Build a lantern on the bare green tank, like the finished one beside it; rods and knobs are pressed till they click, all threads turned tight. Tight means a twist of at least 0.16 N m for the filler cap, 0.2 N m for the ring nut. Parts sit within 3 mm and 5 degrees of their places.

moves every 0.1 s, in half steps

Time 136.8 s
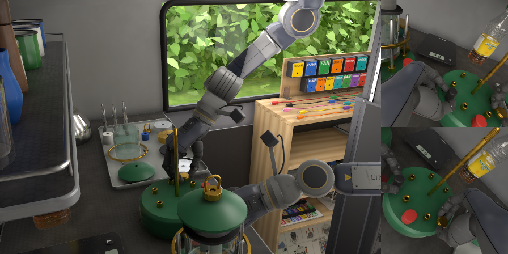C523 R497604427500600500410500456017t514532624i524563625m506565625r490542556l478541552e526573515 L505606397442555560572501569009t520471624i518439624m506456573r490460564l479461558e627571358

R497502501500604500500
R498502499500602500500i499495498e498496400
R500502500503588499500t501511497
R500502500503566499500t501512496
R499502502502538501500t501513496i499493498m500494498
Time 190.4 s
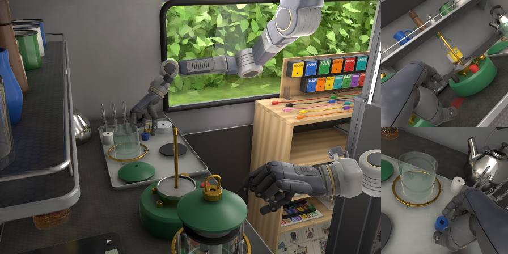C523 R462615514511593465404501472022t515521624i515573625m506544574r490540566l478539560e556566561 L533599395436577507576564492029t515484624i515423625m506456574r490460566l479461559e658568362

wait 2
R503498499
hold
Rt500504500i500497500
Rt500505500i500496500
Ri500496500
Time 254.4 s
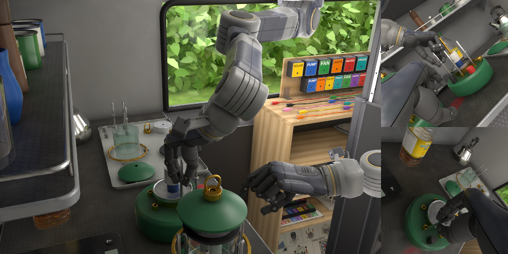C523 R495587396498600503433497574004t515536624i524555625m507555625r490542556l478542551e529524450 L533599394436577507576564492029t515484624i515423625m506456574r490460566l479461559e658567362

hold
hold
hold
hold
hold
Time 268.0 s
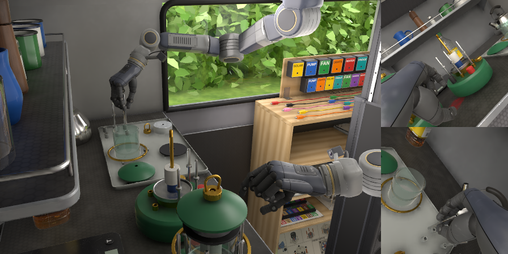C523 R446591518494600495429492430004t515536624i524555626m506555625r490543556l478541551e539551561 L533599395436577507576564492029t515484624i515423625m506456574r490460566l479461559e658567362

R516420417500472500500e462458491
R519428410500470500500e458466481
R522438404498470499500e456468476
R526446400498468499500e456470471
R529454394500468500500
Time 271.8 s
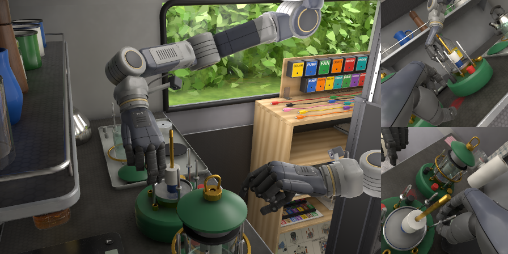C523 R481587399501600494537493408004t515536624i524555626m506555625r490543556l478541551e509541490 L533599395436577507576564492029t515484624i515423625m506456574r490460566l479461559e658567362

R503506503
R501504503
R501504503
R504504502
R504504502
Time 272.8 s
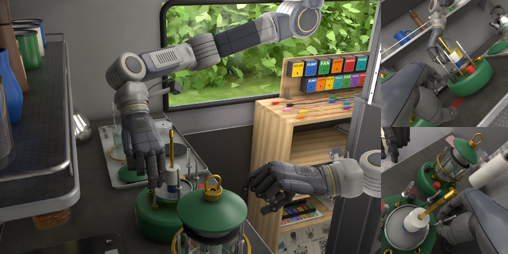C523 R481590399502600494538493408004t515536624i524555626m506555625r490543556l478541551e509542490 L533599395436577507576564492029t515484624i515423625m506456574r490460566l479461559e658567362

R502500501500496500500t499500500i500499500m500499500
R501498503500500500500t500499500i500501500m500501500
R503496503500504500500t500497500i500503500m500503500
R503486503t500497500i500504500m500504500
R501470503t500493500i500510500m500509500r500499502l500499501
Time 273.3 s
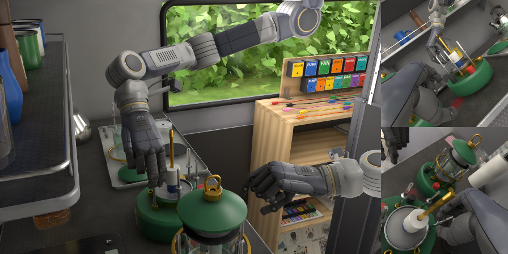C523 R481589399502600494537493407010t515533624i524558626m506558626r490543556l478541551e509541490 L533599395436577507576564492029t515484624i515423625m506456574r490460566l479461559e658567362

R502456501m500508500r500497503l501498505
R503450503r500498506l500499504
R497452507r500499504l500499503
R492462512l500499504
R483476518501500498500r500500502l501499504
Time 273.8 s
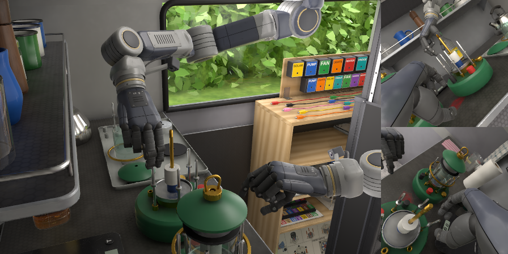C523 R479576401502600494537493407024t514527624i524567626m506566626r490541562l478539557e507536491 L533599395436577507576564492029t515484624i515423625m506456574r490460566l479461559e658567362

R478492523r500500502
R486502516r500500502
R497504507r500500502l500500501
R504504502r500500502
R504508502r500500502
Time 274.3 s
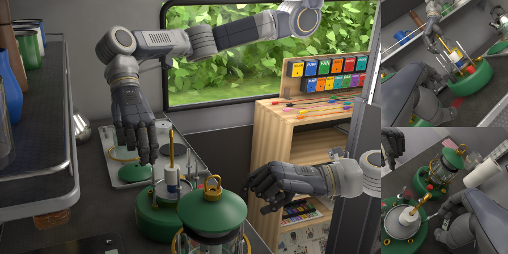C523 R476577403503600494537494407024t514527625i524567626m506566626r490540565l478539559e507536491 L533599395436577507576564492029t515484624i515423625m506456574r490460566l479461559e658567362

R501516503
R500522504e501504498
R502532505502500501500
R499536506
R497538507
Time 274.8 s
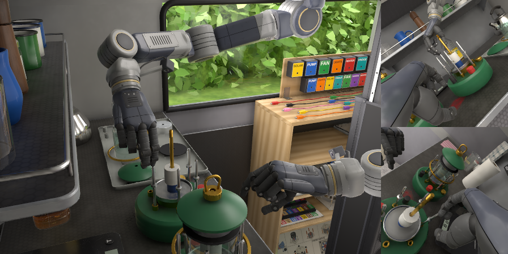C523 R477578403503600492537491408023t514527625i523564624m506566626r490540566l478539559e507536491 L533599395436576507576564492029t515484624i515423625m506456574r490460566l479461559e658567362

hold
Ri500504502
hold
R497532507i501505502
R497516507
R498498505i501505502
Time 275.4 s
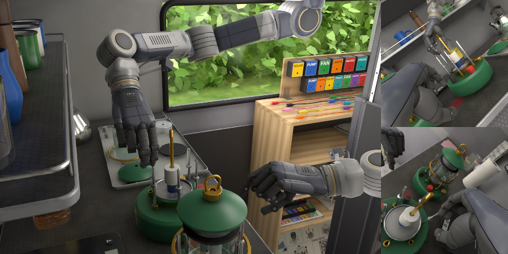C523 R477578403503600492537492408024t514527625i524566625m506566626r490540566l478539559e507536491 L533599395436577507576564492029t515484624i515423625m506456574r490460566l479461559e658568362

R501486503i501504502
R502474505i500503501
R497466530501506503500i500499500
R489468557499516502500i499497499e490496561
R478478582500534500500e495504597
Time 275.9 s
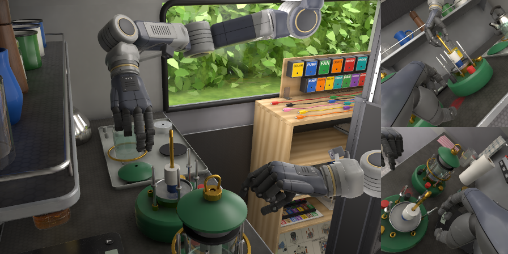C523 R474571411501600494528494404025t514527625i524568626m506566626r490540566l478539559e506534498 L533599394436577507576564492029t515484624i515423625m506456574r490460566l479461559e658567362

R472488599500548500500e501510613
R470496605498554499500e513514616
R470496603498554499500e522510609
R472498604500554500500
R473502602500556500500
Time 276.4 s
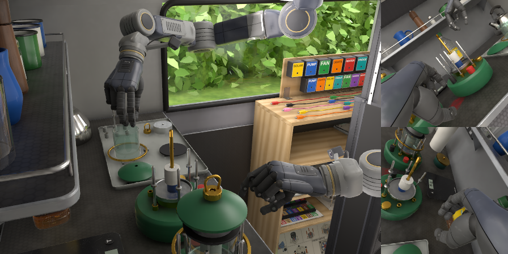C523 R465570440498600493477493403025t514527625i523567626m506566626r490540566l478539559e510537530 L533599395436577507576564492029t515484624i515423625m506456574r490460566l479461559e658567362

R473504602501556498500
R470504603501556498500e537496572
R470506603500556500500e540494567
R471506601500554500500e540498558
R471510601500554500500e537500548
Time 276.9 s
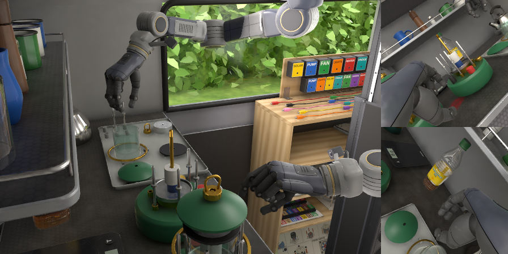C523 R456572469495600495430493429025t514527625i523567626m506566626r490540566l478539559e521538550 L533599395436577507576564492029t515484624i515423625m506456574r490460566l479461559e658567362

R469510600500556500500e534500540
R470510599500556500500e531498534
R472512599502556501500
R471514601502556501500
R470516599500556500500e517504515
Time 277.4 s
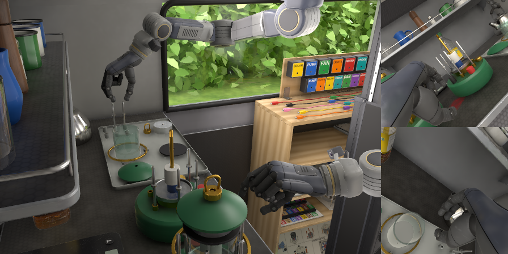C523 R446576497493600498403493476025t514527625i523567626m506566626r490540566l478539559e530539560 L533599395436577507576564492029t515484624i515423625m506456574r490460566l479461559e658567362

R470518599500556500500e513502510
R468520598502554501500e505506502
R470524594502554501500e501508498
R472526590502550501500e498510495
R476528577502540501500e496508494
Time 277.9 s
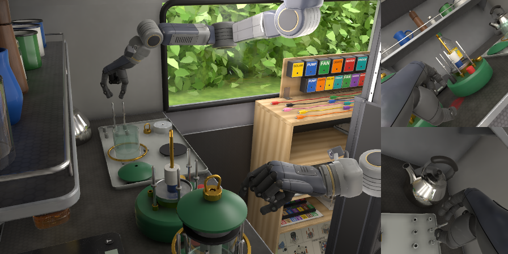C523 R437583524493600502404493526025t514527625i523567626m506566626r490540566l478539559e532541561 L533599395436577507576564492029t515484624i515423625m506456574r490460566l479461559e658567362

R478530562500528500500e496508494
R484528545500514500500e498510495
R489524528e502510496
R496514514e501506498
R501502503501500503500
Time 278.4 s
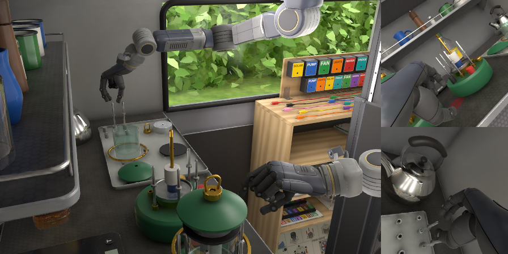C523 R433590533493600502406493535025t514527625i523567626m506566626r490540566l478539559e532543560 L533599395436577507576564492029t515484624i515423625m506456574r490460566l479461559e658567362

hold
hold
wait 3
R503498497
hold
hold
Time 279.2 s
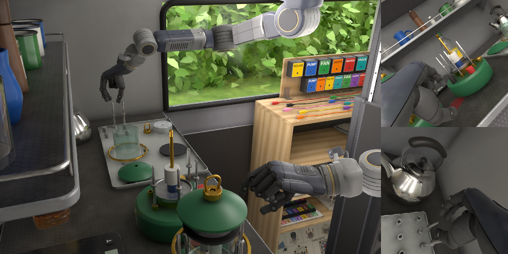C523 R433590533492600503407492535025t514527625i523567626m506566626r490540566l478539559e532543560 L533599395436577507576564492029t515484624i515423625m506456574r490460566l479461559e658567362

hold
R503528499
R501556498501500498500
R501558498
R503546499e502516492
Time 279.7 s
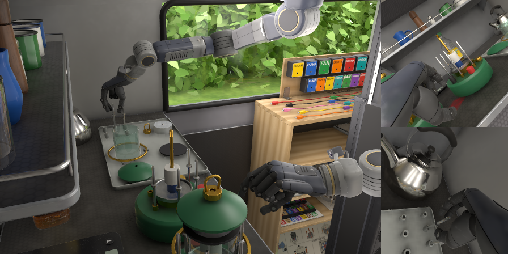C523 R433600532494600503406493535025t514527625i523567626m506566626r490540566l478539559e532548558 L533599395436577507576564492029t515484624i515423625m506456574r490460566l479461559e658567362

R503530499
R503514499
R504506500
hold
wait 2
Rt501506500i500494500m500494500
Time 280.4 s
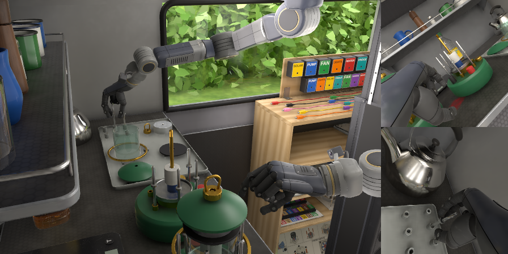C523 R433604532493600503406493535025t514527625i523567626m506566626r490540566l478539559e533549557 L533599395436577507576564492029t515484624i515423625m506456574r490460566l479461559e658567362

hold
Ri500494500m500494500
Rt500505500i500493500m500494500
Rt500504500i500494500m500494500
Rt500505500i500493499m500494499
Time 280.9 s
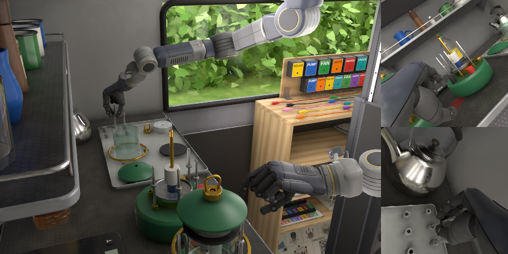C523 R433604532493600503406493535008t515534625i524557626m506557626r490540566l478539559e533549557 L533599395436577507576564492029t515484624i515423625m506456574r490460566l479461559e658567362

Rt500501499i500494499m500498499
Rt500507498i499497499m500497498r500500499
Rt501513496i499495498m500495497r500500497l501501498
Rt501514495m500494497
Rt501510497m500495498r500500497l501501497
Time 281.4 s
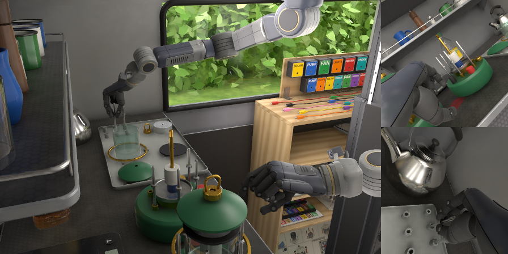C523 R433604532493600503406493535004t515536624i524555626m506555625r490540564l479539558e533549557 L533599395436577507576564492029t515484624i515423625m506456574r490460566l479461559e658567362

Ri498495498r500500497
Rt501510497l500500498
Rr500500497l500500498
Ri499494498l500500498
R503494499t501511496m500494497r500500497l500501498
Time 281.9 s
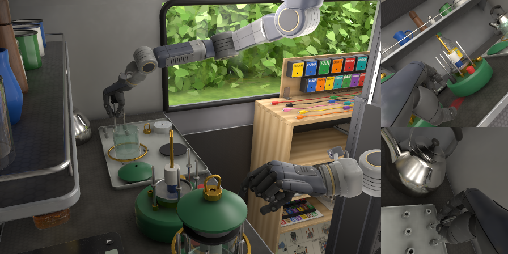C523 R433604532493600503406493535004t515536624i524555626m506555626r490540560l479540555e533549557 L533599395436577507576564492029t515484624i515423625m506456574r490460566l479461559e658567362

R503486499l500501498
R502478501t501512496r500501498l500501498
R502474501l500501498
R503478499r499501499
R503488499i498493497r499501499
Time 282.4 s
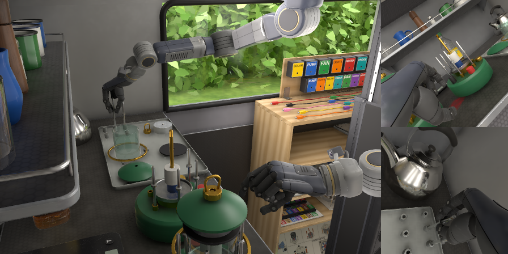C523 R433599532493600503406493535004t515536624i524555626m507555625r490541557l478542551e532547558 L533599395436577507576564492029t515484624i515423625m506456574r490460566l479461559e658567362

hold
Rt502513496r500501499
Rr500501499
R504480495m499493497
R507450484500498500500e493476506
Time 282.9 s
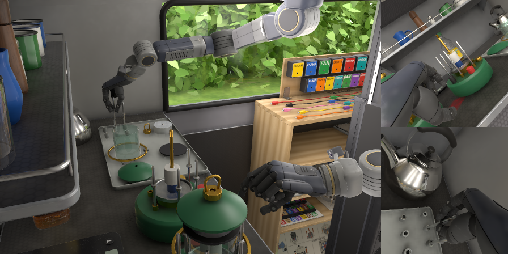C523 R433598532493600503406493535004t516536624i524555625m506555625r490543556l478542551e532547558 L533599395436577507576564492029t515484624i515423625m506456574r490460566l479461559e658567362

R515430463500492500500e490468507
R524424434500480500500e491470505
R532432411500470500500e490472502
R536444398500466500500e488480497
R539456390500464500500e483484490
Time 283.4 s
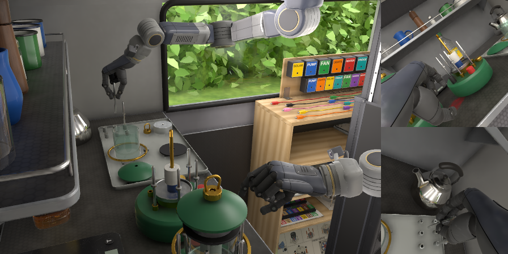C523 R440579513493600502401492515003t516536624i524555625m506555625r490543556l478542551e530539559 L533599395436577507576564492029t515484624i515423625m506456574r490460566l479461559e658567362

R540466389498464499500e479488484
R541474387498464499500e475492478
R541478387500464500500e470488473
R541482387500464500500e468492468
R541486387498464499500e467494463
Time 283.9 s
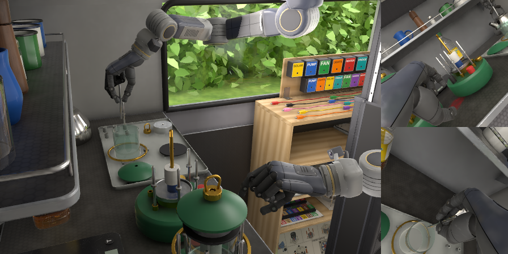C523 R451573481492600499402493480003t516536624i524555625m506555625r490543556l478542551e523536553 L533599395436577507576564492029t515484624i515423625m506456574r490460566l479461559e658567362

R542490385498464499500e465498456
R542494385500464500500e465500451
R544498386498464499500e465498447
R543502388498464499500e467498443
R541506387500464500500e468502435
